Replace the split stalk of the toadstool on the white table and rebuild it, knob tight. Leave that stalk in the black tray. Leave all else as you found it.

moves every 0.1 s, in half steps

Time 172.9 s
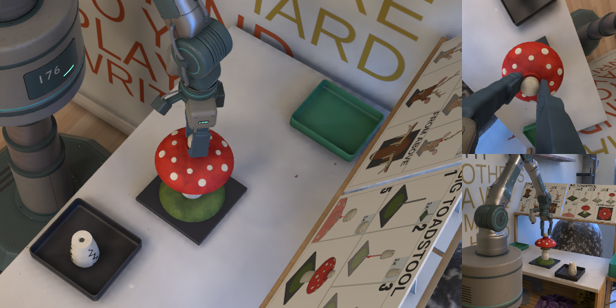C557 R507779437499600500492500600031e453645477

R516498497500622500500
R513498494500622498500
R512496491499622498500
R509496489499620498500
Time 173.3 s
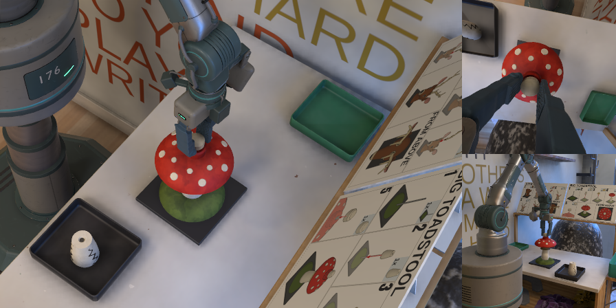C557 R510779436499600501573500568031e455647476

R507496487499620499500
R502496485498620499500
R498496485498622499500
R495496486498622502500
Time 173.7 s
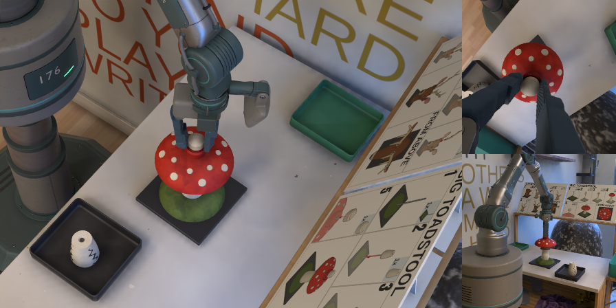C557 R512779433500600501599500486031e455648474

R492496487498620502500
R489496489499620503500
R487496492499620503500
R484496494500620503500
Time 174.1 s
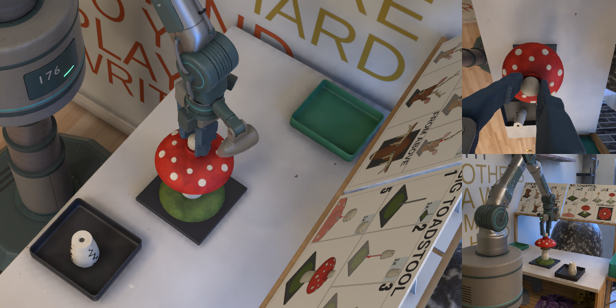C557 R510779430501600500551500414031e454648473

R483496497501622503500
R483496501501622503500
R484496505502612502500
R491496505500570502500
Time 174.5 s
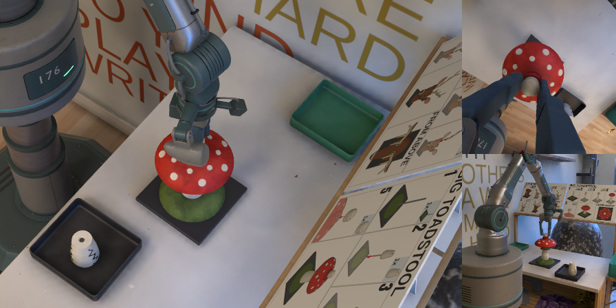C557 R506779430500600500467500406031e453647473

R497496503501526502500
hold
hold
R499496503502500499511
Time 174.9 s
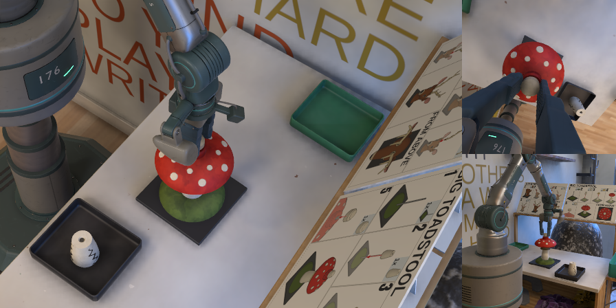C557 R506779430499600500456500410031e453647473

hold
hold
R499498503
R501498502500492500500
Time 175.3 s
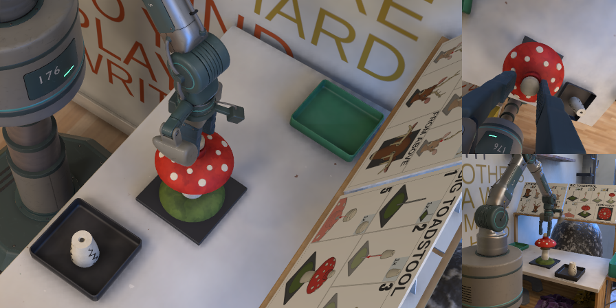C557 R506779430500600501456500410042e453647473

R505498497499450498500
R510498493499406498500
R513498496500384500500
R516498502500380500500
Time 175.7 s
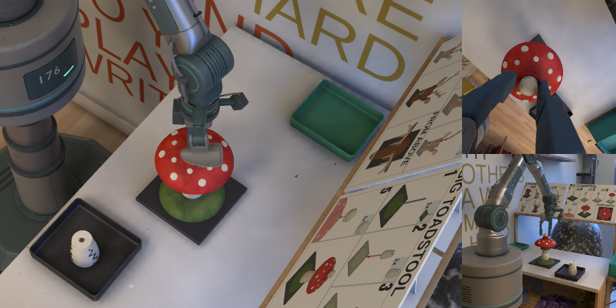C557 R508779429500600500512500401042e454648472

R517498510500380498500
R514496513501380498500
R512496515499380497500
R509498517499382499500
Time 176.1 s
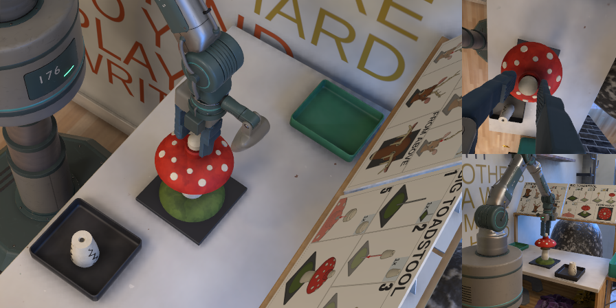C557 R512779431500600500585500447042e456649473

R503498519500382500500
R499498522500380500500
R495498521502380500500
R490496519500380500500
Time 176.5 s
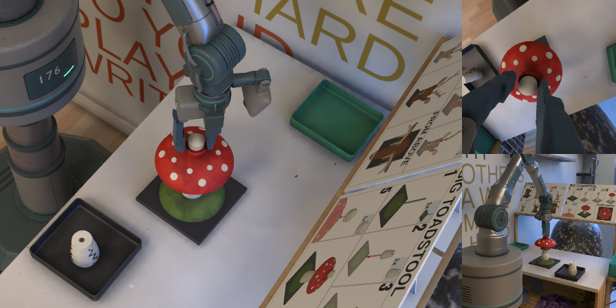C557 R512779435500600500595500532042e456648476

R488496517501380498500
R485498514501380498500
R482498510500380500500
R480498506500380500500
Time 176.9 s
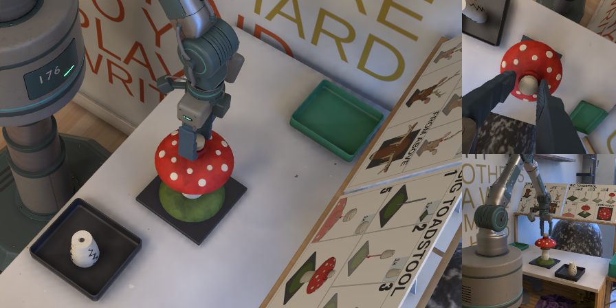C557 R510779438500600500535500594042e454646477

R481498501500382500500
R483498492500390500478
R488498493500430500500
R494498498500474500500
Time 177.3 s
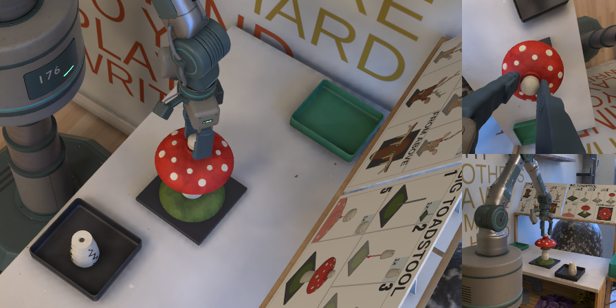C557 R506779437500600500463500593031e453645477

hold
R498498499499508502500
R504498502499548502500
R510498502498590499500
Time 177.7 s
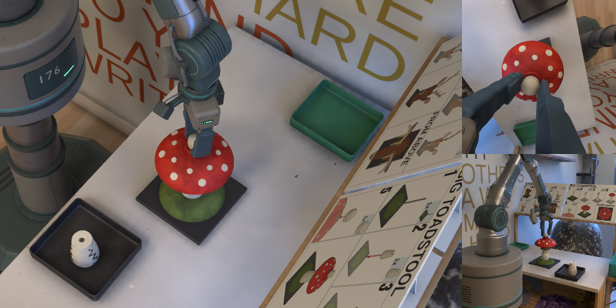C557 R507779437499600500474499597031e453645477

R513498499500610500500
R512498497500612500500
R511498494500612498500
R510498492499614498500
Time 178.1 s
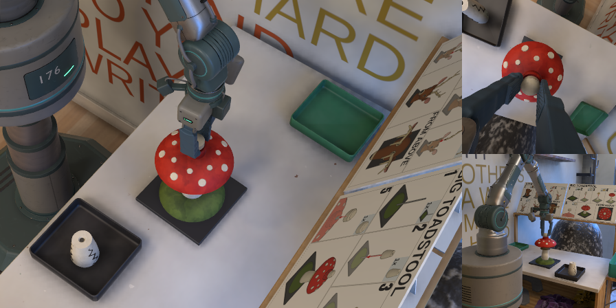C557 R510779437499600501553500584031e455647476

R508498490499614498500
R506498489499614501500
R503498488499614502500
R501498487497614501500
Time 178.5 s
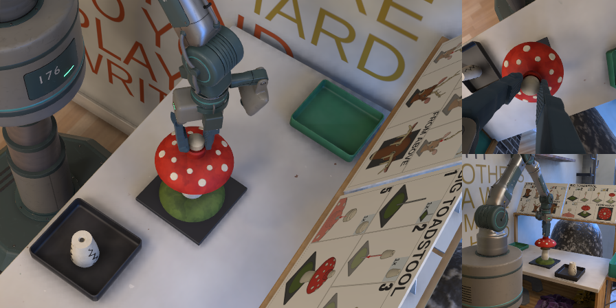C557 R512779434500600501599500516031e456648475

R496498487498614500500
R493498488498612500500
R491498490499614502500
R489498492499612503500
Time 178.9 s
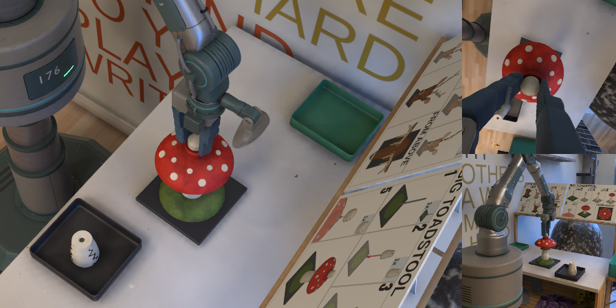C557 R511779431500600500578500437031e455648473

R489498493500598500500
R490498497500582500500
R490498497500572500500
R490498498499570502500
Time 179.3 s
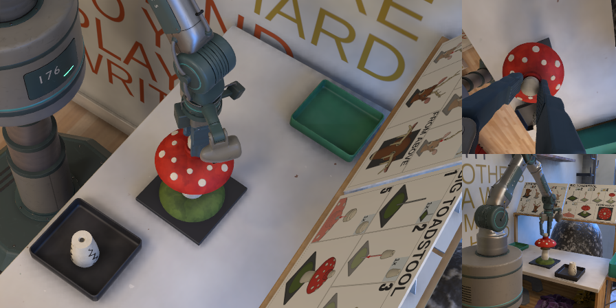C557 R509779430500600500525500403030e454648473

R490498500500570502500
R490498501500570502500
R490498502500570500500
R490498503500566500500
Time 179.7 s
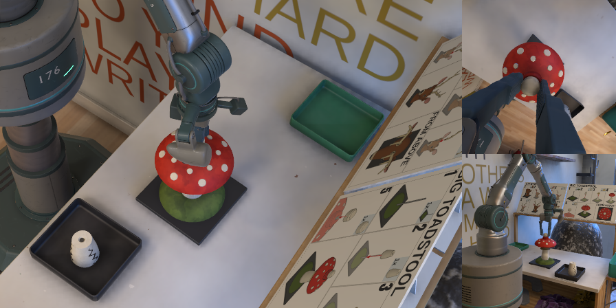C557 R507779430500600500474500404030e453647473

R495498504500542500500
R497498503500516500500
hold
hold
R498498501500502500520
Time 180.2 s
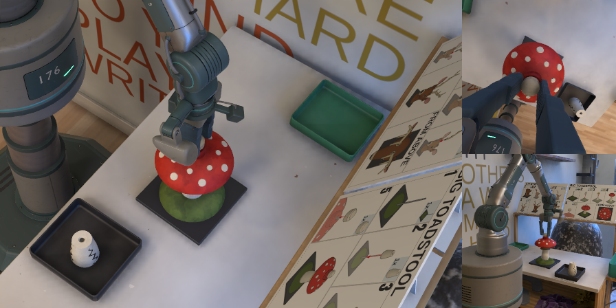C557 R506779430500600500457500410030e453647473

hold
hold
hold
hold
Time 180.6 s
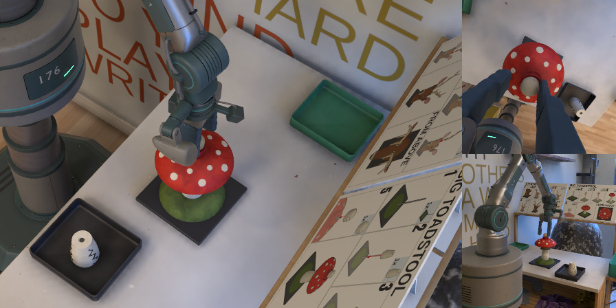C557 R506779430500600500456500410051e453647473

hold
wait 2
R497482499
R496462497501502502500
R495436498
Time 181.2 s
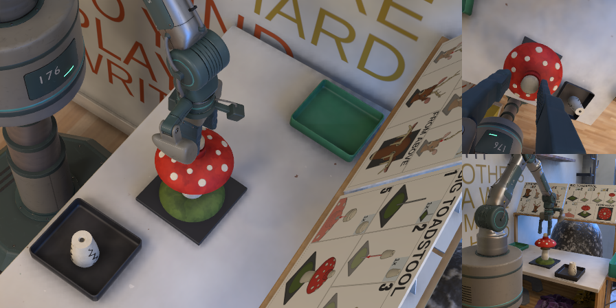C557 R506776429500600500455500410051e451645474

R496422500499494498500
R496424505495468494500
R495436509489440492500
R496458512483418489500
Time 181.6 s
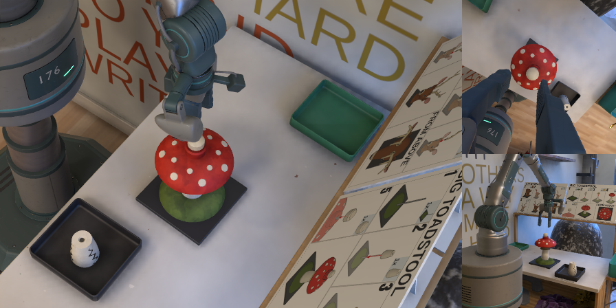C557 R505761430504600497477497403051e443638481

R497474513479406489500
R495482514475400492500
R494484513472400495500
R494484513470402496500
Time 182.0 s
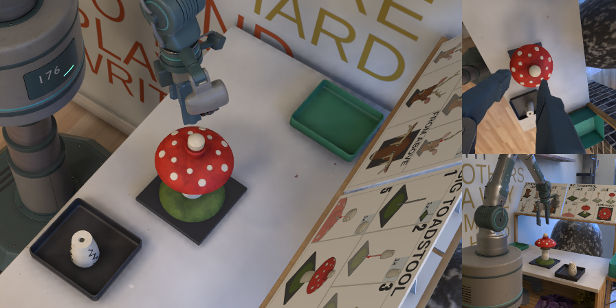C557 R505757432516598486545480413051e435633488

R495484513466404499500
R494482513463404500500
R496482514461406503500
R495482512458410507500
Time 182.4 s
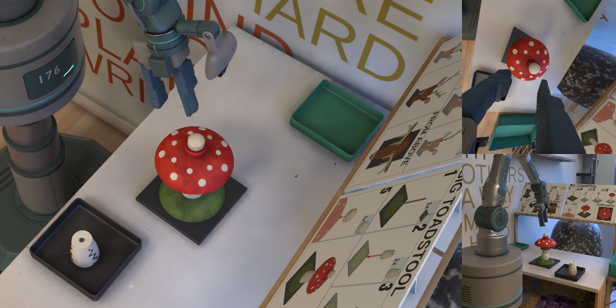C557 R504753435530593477589464471051e428629494

R496484512456414508500
R496488511463432508500
R496490508474452506500
R497494506488474503500
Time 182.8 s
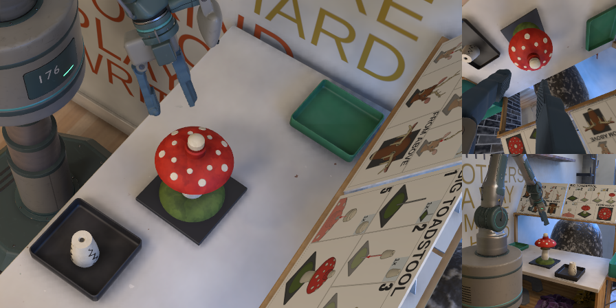C557 R504751437539587470591469528051e424628498

R498496502496492501500
hold
hold
hold
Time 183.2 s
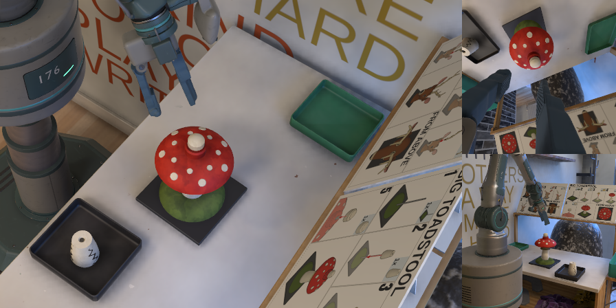C557 R504751437539587470590470532051e423628499

hold
hold
hold
hold
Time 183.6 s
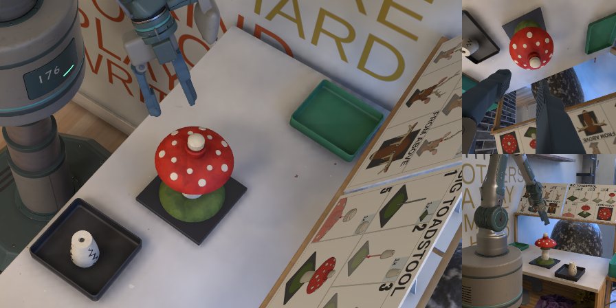C557 R503751437539587470590470532051e423628499

hold
hold
hold
hold
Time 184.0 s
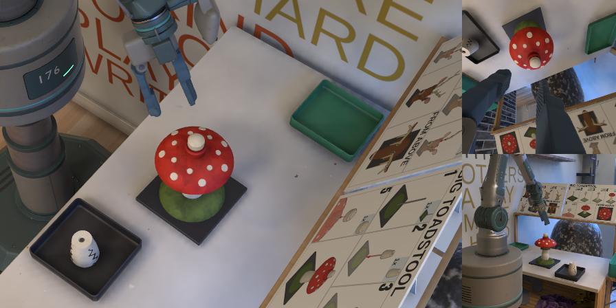C557 R503751437539587470590470532051e423628499

done
